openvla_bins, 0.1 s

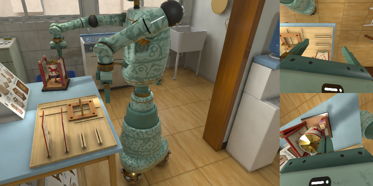R -616 -279 1490, -1 88 48, 99 -7 15, 3. L -147 3 878, -3 87 49, 15 49 -86, 110. Base. Camera 717, 2 -88 -48

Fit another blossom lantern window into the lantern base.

128 132 130 128 128 128 0 128 128 128 128 128 128 255 128 128 128
